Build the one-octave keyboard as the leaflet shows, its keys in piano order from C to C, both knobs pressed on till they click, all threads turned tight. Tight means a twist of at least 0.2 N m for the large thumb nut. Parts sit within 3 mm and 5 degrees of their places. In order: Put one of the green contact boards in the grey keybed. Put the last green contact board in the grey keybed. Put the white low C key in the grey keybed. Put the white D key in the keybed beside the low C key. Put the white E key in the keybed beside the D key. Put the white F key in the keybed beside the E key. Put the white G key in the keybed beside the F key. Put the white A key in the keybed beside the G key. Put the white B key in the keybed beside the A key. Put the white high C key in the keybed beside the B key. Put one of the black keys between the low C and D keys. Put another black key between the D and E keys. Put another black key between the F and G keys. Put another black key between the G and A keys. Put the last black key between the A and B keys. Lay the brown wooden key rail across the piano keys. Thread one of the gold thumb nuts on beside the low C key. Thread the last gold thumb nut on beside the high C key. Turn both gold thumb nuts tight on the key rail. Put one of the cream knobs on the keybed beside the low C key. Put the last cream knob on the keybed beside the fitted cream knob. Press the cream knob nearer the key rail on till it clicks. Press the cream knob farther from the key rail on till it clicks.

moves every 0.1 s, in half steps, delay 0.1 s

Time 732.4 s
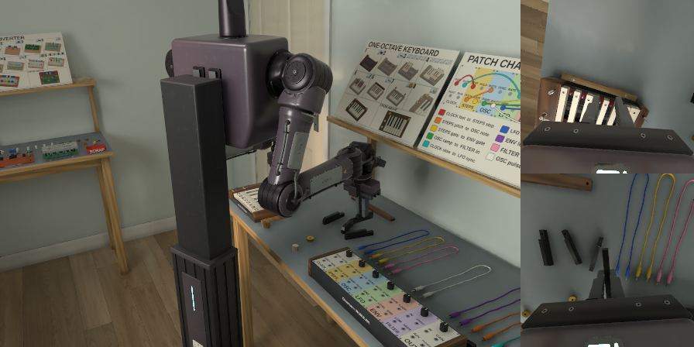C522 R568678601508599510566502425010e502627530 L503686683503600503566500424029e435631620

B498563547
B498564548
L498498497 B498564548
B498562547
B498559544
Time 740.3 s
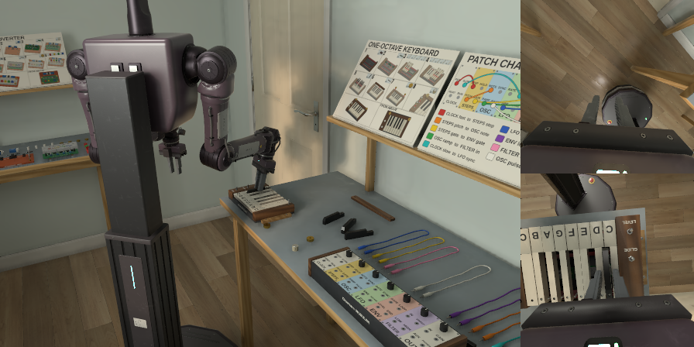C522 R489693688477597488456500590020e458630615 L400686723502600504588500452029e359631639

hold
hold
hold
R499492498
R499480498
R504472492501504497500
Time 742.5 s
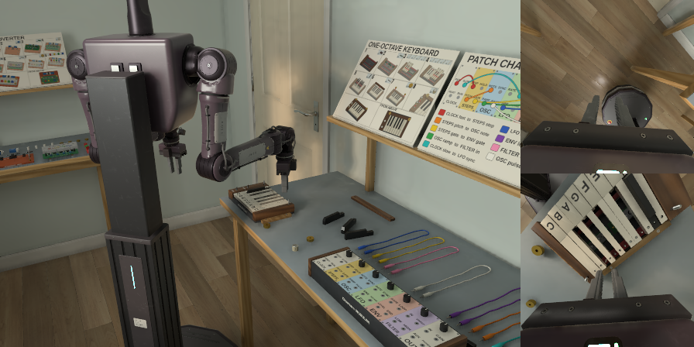C522 R515685664500600500517500599016e458630594 L401686723502600504588500452029e359631640

B499486488
B498479481
B498472474
B497466469
B496460464
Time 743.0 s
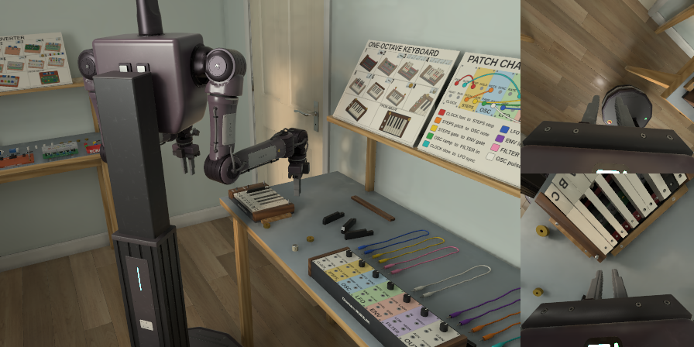C522 R531685650500600500525500597016e468630584 L422686717503600504584500445029e374631638

B495455458
B494450453
B493446450
B493443447
B493441445
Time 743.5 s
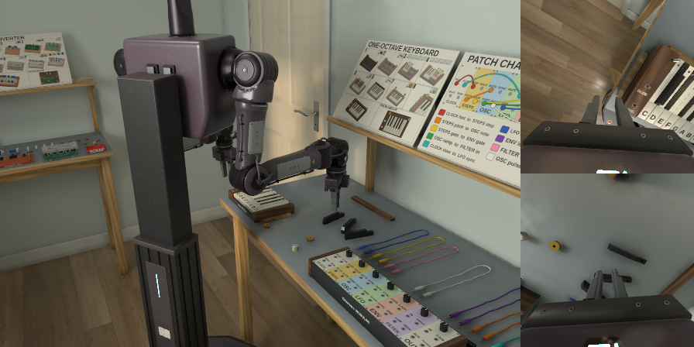C522 R559685618500600500540500592016e485630566 L463686702503600503574500433029e399631632

B493439443
B492437442
B492437441
B492438442
B492439443
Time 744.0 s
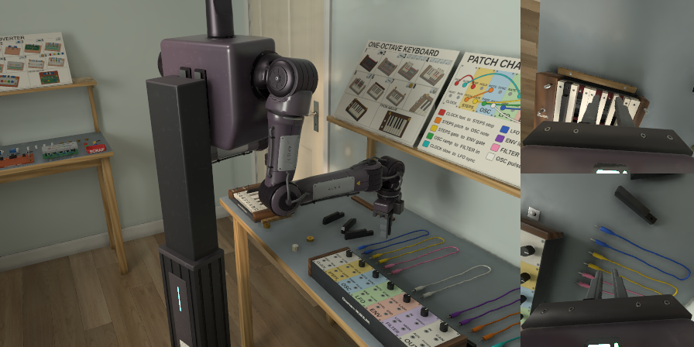C522 R592686561500600500561500579016e508630526 L519686666504600502555500417029e443631612

B493441445
B493443447
B494447451
B495452455
B495456459
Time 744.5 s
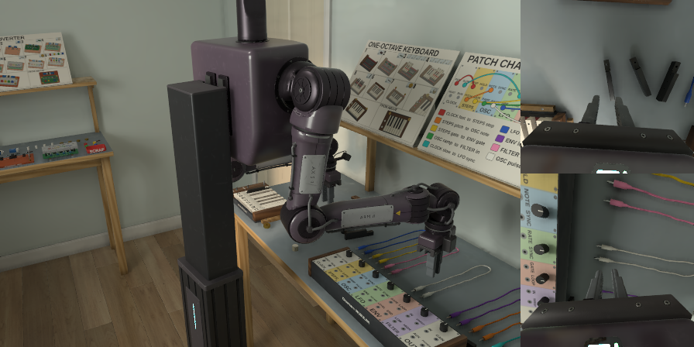C522 R607686515500600500575500567016e517630498 L554686631504600502539500408029e467631594

B496461464
B497467470
B498474476
B498481482
B499488488
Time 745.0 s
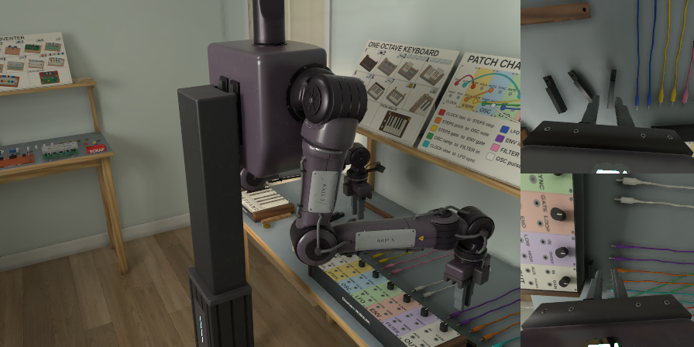C522 R612686483500600500582500557016e521630476 L573686605504600501528500404029e484631578

B499494495
hold
hold
hold
hold
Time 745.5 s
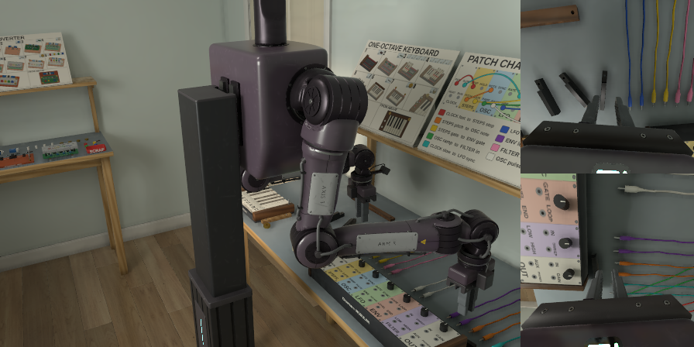C522 R612685480500600500583500556016e522630472 L575686602504600501526500404029e486631574

hold
R497500488499500502500 L495506502499500502500
R494500475497500505500 L491516505498500504500
R490504460493500510500 L489528508500500504500
R489510448492500512500 L489538510499498506500
